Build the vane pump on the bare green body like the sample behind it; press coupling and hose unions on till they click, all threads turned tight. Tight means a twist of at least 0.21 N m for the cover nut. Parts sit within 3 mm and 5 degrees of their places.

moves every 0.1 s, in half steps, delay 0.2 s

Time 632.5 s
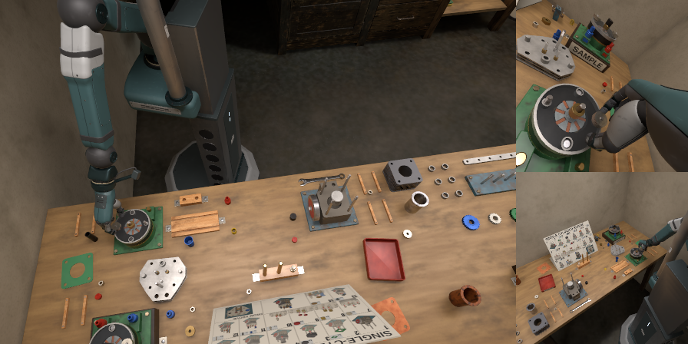C561 R387731338499600497479497402022t515523624i514577625m506543574e400607418

Ri505463489
R505502524
R505502533
R505504539i506463488
R498504539503502499500
R495504537i507458487
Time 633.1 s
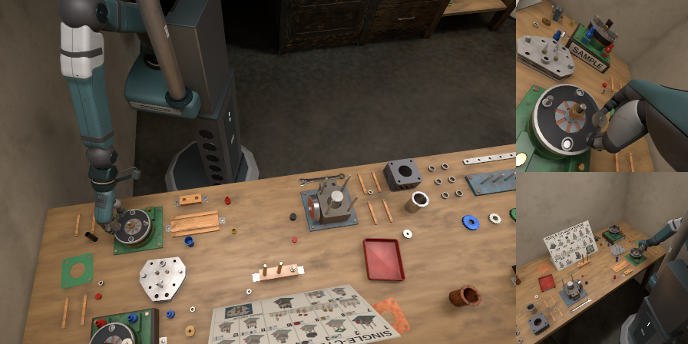C561 R387731338499600497479497402023t515523624i513578626m506543574e401606418

hold
Ri506458487
hold
hold
hold
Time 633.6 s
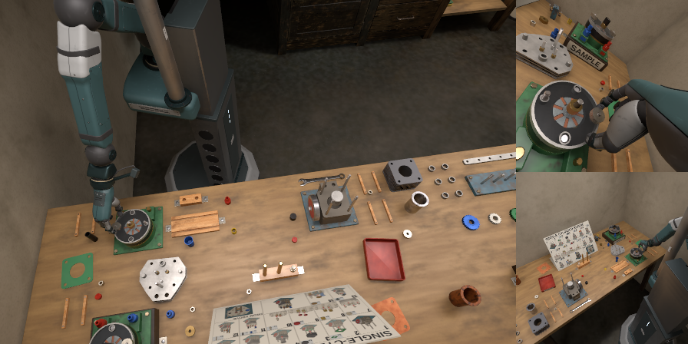C561 R386731339499600496477496403025t515523624i521582627m506543575e400605420

hold
hold
hold
hold
hold
hold
